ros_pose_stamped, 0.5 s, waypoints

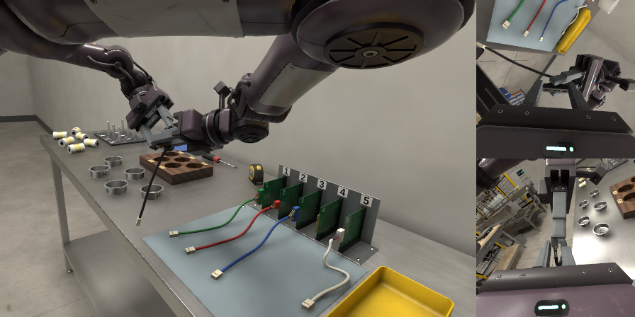R 432 -219 226, 20 92 -32, 82 -34 -46, 18. L 451 -206 232, -64 -64 -43, 14 -65 75, 49. Camera -124 -493 378, 94 18 -29, 21 -98 6
right_pose: {position: {x: 0.4316, y: -0.2195, z: 0.2264}, orientation: {x: -0.742, y: -0.333, z: -0.347, w: 0.467}}
right_gripper: {position: 0.0183}
left_pose: {position: {x: 0.4507, y: -0.2064, z: 0.2319}, orientation: {x: 0.843, y: -0.081, z: -0.338, w: 0.410}}
left_gripper: {position: 0.0493}

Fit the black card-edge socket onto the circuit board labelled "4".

right_pose: {position: {x: 0.4313, y: -0.2189, z: 0.2268}, orientation: {x: -0.742, y: -0.333, z: -0.347, w: 0.467}}
right_gripper: {position: 0.0003}
left_pose: {position: {x: 0.4507, y: -0.2068, z: 0.2323}, orientation: {x: 0.842, y: -0.081, z: -0.339, w: 0.411}}
left_gripper: {position: 0.0397}
